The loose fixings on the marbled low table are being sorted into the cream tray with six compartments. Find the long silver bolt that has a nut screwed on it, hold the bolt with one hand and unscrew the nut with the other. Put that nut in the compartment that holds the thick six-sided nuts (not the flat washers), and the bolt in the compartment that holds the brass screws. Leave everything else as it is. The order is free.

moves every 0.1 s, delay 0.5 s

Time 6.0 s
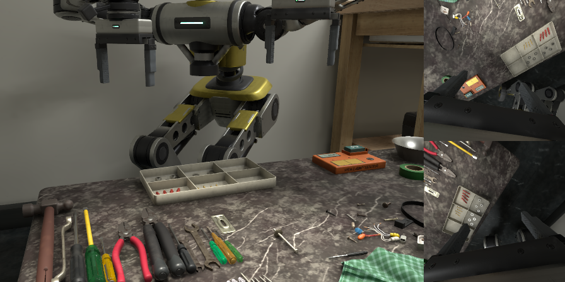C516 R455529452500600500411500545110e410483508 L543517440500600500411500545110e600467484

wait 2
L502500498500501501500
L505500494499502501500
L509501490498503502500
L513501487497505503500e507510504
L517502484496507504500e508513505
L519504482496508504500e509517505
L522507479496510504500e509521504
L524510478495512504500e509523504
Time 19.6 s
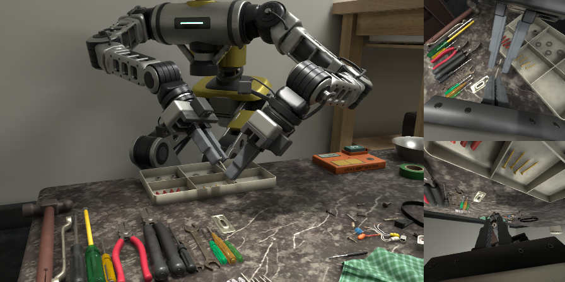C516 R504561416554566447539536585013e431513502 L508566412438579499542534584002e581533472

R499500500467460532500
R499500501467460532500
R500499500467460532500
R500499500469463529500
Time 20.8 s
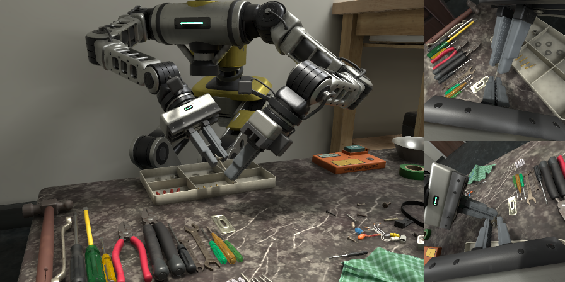C516 R504560416554566447417531454013e431511501 L508566412438579499542534584002e581533472

R500500500533539469500
R500500500533540469500
R500500501533540469500
R500500501533539468500
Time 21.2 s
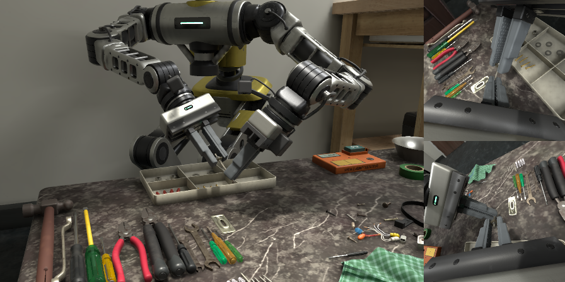C516 R504560416554566447416533456013e431512501 L508566412438579499542534584002e581533472

R500500500533539468500
R500500500533540469500
R500500500533540469500
R500500500533540469500
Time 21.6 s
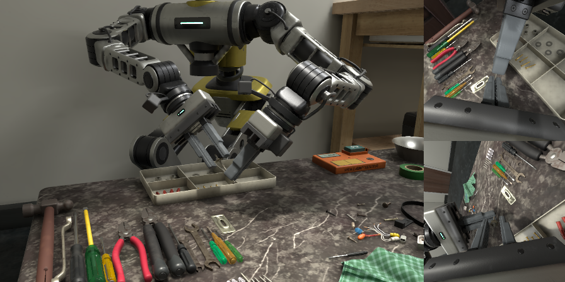C516 R504560416554566447437573527023e431512502 L508566412438579499542534584002e581533472

R500500500533540469500
R500500500532539469500
R500500500532539468500e499500500
R500500500533540468500
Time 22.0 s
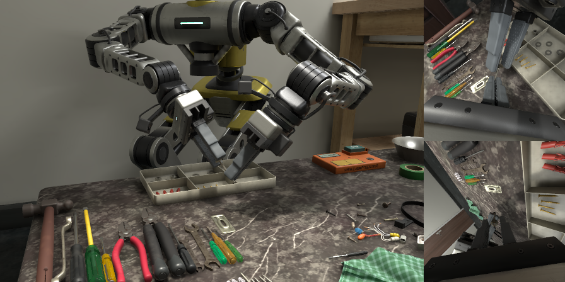C516 R503560416554566447504560580023e431513502 L508566412438579499542534584002e581533472

R500500500533540469500
R500500500533540469500
R500500500533540469500
R500500500533539468500
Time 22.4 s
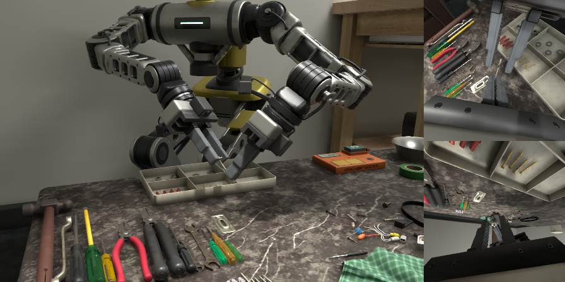C516 R503560416554566447568503573023e431514502 L508566412438579499542534584002e581533472

R500500500533539468500
R500500500533540469500
R500500500533540469500
R500500500533539469500
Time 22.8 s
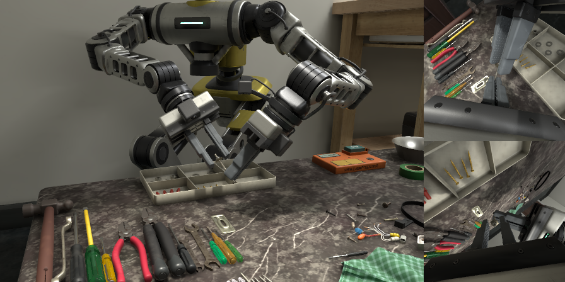C516 R503560416553566447582444512023e431515502 L508566412438579499542534584002e581533472

R500500500533539469500
R501500500533540469500
R501500500533540469500
R500500500530537471500
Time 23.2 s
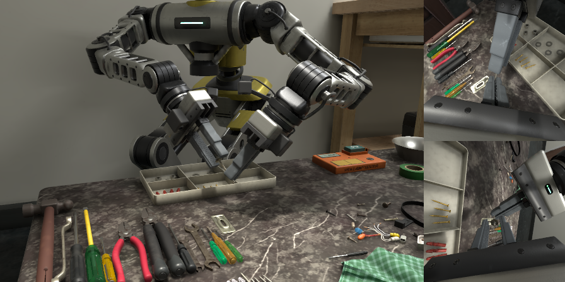C516 R504560416554566447535426443023e431518503 L508566412438579499542534584002e581533472

R500500500519523481500
R500500500507509493500
hold
hold
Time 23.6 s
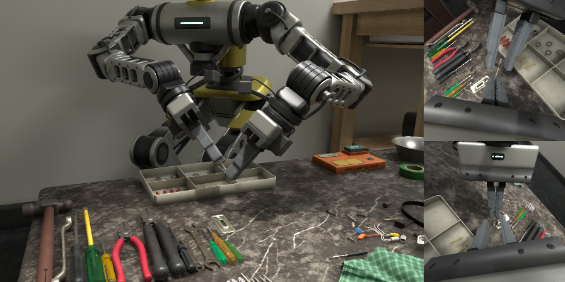C516 R503560416554566447462463415023e432521504 L508566412438579499542534584002e581533472

R500500500486483513477
R500500500473467526500
R499500500468461531500
R500500500467461531500
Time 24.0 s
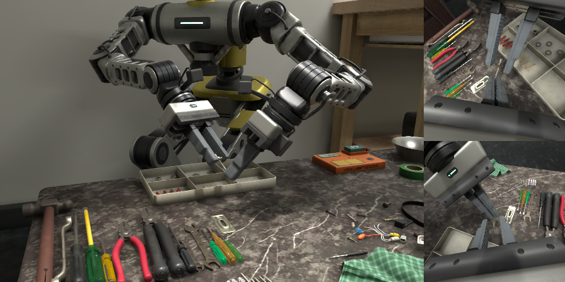C516 R503560416554566447434493425023e433522504 L508566412438579499542534584002e581533472

R500500500467460532500
R499500500467460532500
R500499500467460531500
R500500500467461531500
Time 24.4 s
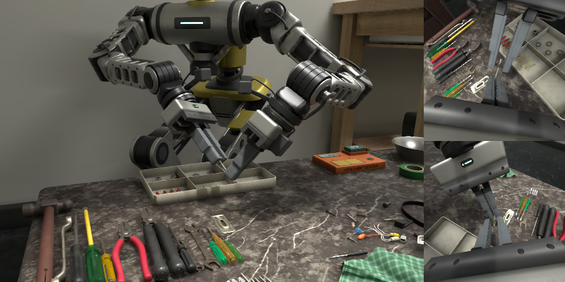C516 R504560416554566447465461415013e432520504 L508566412438579499542534584002e581533472

R500499500466461532500
R500500500466460532500
R499500500467460531500
R499500500468460531500
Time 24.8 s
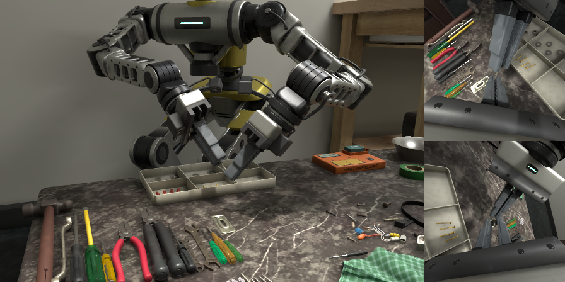C516 R504560416554566447537425445013e431517503 L508566412438579499542534584002e581533472

R500500500467460532500
R500500500467460532500
R500499500467460531500
R500499500467460531500
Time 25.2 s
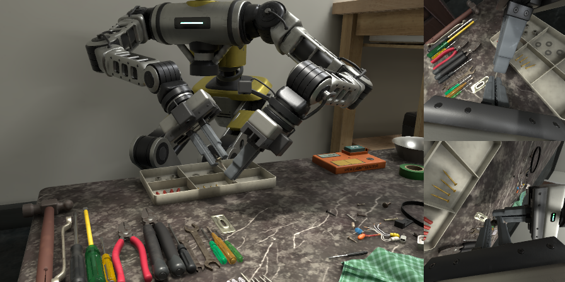C516 R504560416554566447582446516013e431515502 L508566412438579499542534584002e581533472

R500500500467460531500
R500500500467460531500
R500500501467461531500
R500499501467461531500
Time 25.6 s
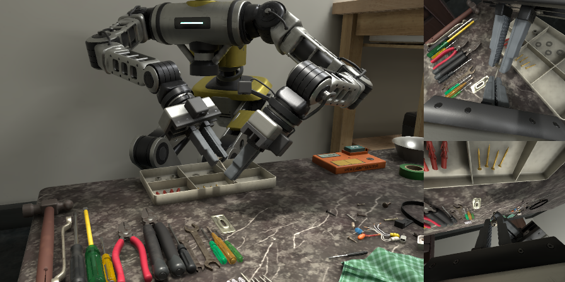C516 R503560416554566447566506575013e431513502 L508566412438579499542534584002e581533472

R500499500467460532500
R500500500467460532500
R500500500467460532500
R499500501467460531500
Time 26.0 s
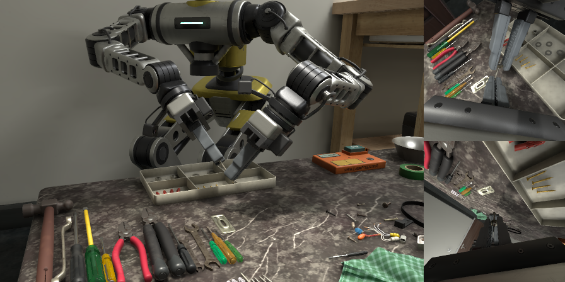C516 R503560416554566447501562578013e430512502 L508566412438579499542534584002e581533472

R499500500467460531500
R500500500470463530500
R500500500481477519500
R500499500492491507500
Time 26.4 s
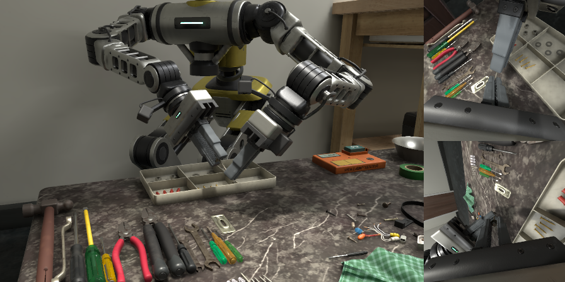C516 R503560416553566447435572523013e430511501 L508566412438579499542534584002e581533472

hold
hold
R499500500514516487510
R499500500528533474500
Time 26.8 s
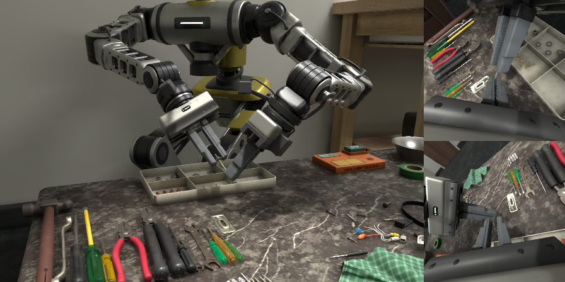C516 R503560416553566447416532456013e431511501 L508566412438579499542534584002e581533472

R500500501533540468500
R500500501533540468500
R500500500533540468500
R500500500533539469500
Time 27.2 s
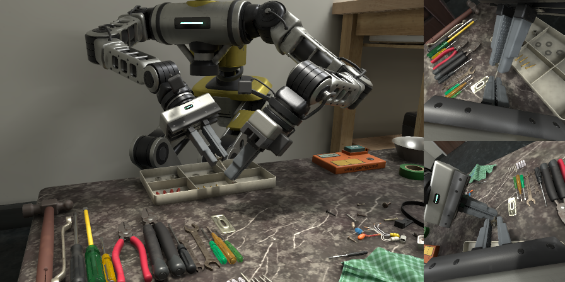C516 R503560416554566447417531454014e430511501 L508566412438579499542534584002e581533472

R500500500533539469500
R500500500533540468500
R500500500533540468500
R500500500533540468500
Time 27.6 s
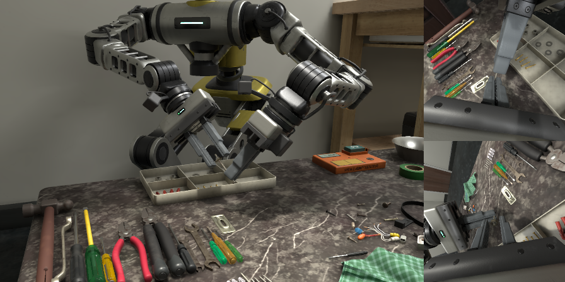C516 R503560416554566447437573526023e430512502 L508566412438579499542534584002e581533472

R500500500533540469500
R500500500533540469500
R500500500533540468500
R500500500533540468500
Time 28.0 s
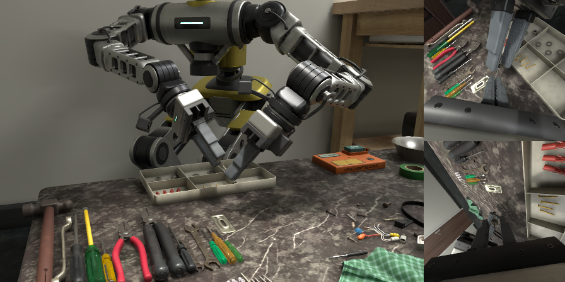C516 R503560416554566447503561579023e430513502 L508566412438579499542534584002e581533472

R500500500533540469500e500501501
R501500500533539469500
R500500500533540468500
R500501500533540468500
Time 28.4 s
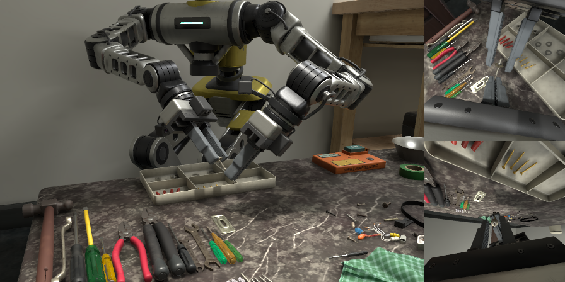C516 R503560416554566447568504573023e430514502 L508566412438579499542534584002e581533472

R500500500533540469500
R500500500533540469500
R500500500533540468500
R500500500533540468500
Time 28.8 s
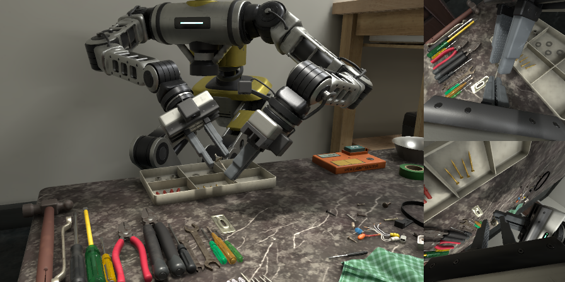C516 R503560416554566447582444513023e431516503 L508566412438579499542534584002e581533472

R500500500533539468500
R500500500533539469500e502504501
R500500500533540469500
R500499500531537471500
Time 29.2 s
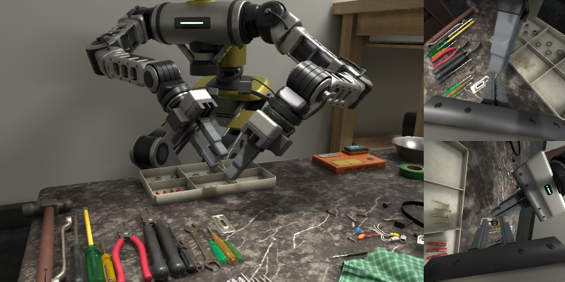C516 R503560416553566447535426443023e431519503 L508566412438579499542534584002e581533472

R500500500520524481500
hold
hold
hold
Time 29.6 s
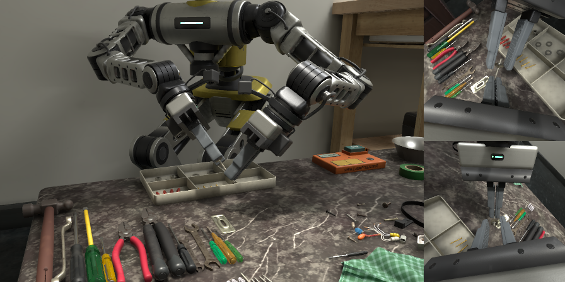C516 R503560416554566447462463415023e432521504 L508566412438579499542534584002e581533472

R501500500486483513477
R500500500473467526500
R499500500467461531500
R500500500467461531500
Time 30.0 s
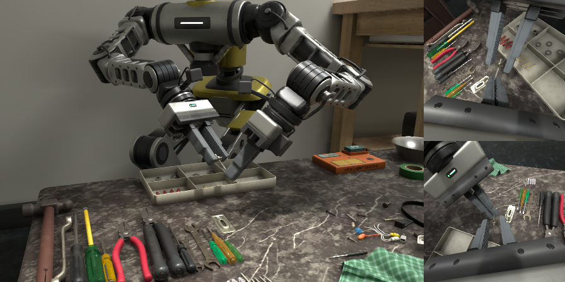C516 R503560416553566447434494425023e432522505 L508566412438579499542534584002e581533472

R500500500467460532500
R499499500467460532500
R499499500467460532500
R500500500467460531500
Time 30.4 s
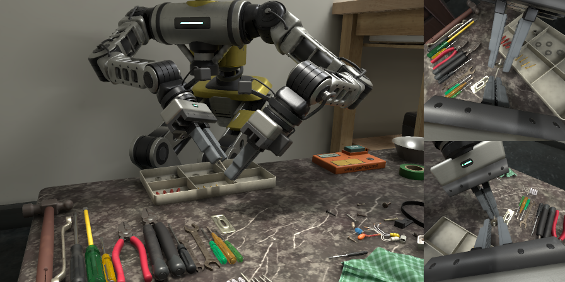C516 R503560416554566447464461415015e432520504 L508566412438579499542534584002e581533472

R500500500466460531500
R500500500466460531500
R499499500467460532500
R499499500467460532500
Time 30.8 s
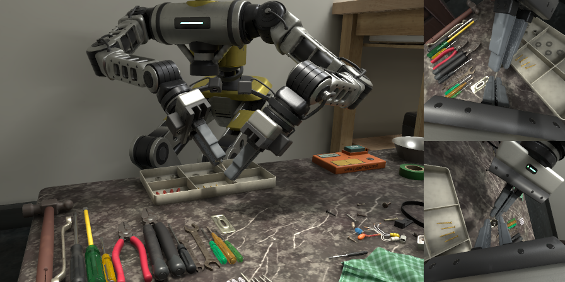C516 R503560416554566447537425445015e431517503 L507566412438579499542534584002e581533472

R500499500467460531500
R500500500467460531500
R500500500466460531500
R500499500466460531500
